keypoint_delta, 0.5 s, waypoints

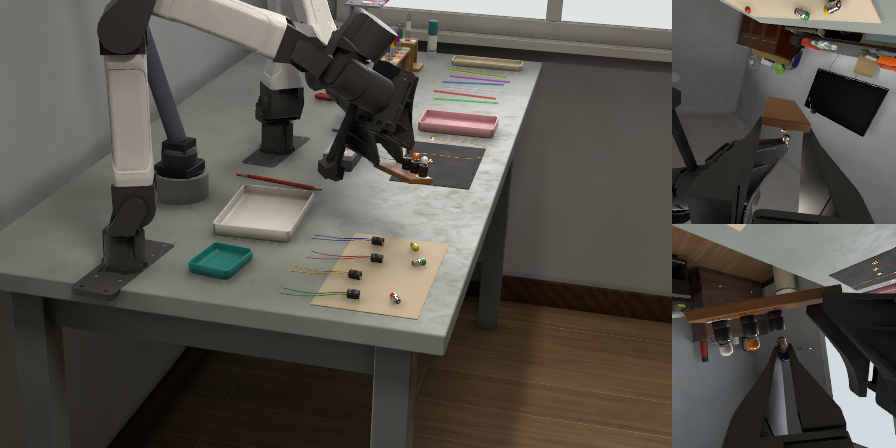R 124 541 1652, 68 50 53, -63 5 77, 10. L 98 581 1685, 44 18 -88, 88 11 46, 41. Camera 714, 1 38 92, 100 -3 0

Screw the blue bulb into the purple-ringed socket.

R497507500503493499510493493 L500500500491499495509501505
